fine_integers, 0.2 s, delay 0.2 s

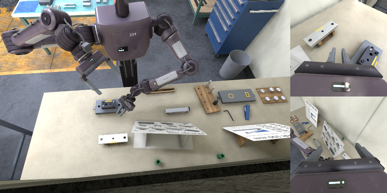R 451 -128 1414, 57 49 -65, 69 -72 6, 110. L 409 -138 968, 37 -67 -65, -88 -48 0, 19. Base. Camera 815 -66 1922, -46 12 -88, 23 97 2
45133,-12818,141444,-24396,-10226,-11504,11000,40885,-13750,96778,21688,-12830,10090,1909,0,0,0

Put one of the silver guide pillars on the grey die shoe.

45146,-12819,141427,-24403,-10235,-11509,11000,40891,-13760,96762,21685,-12830,10093,1909,3372,-86,2219
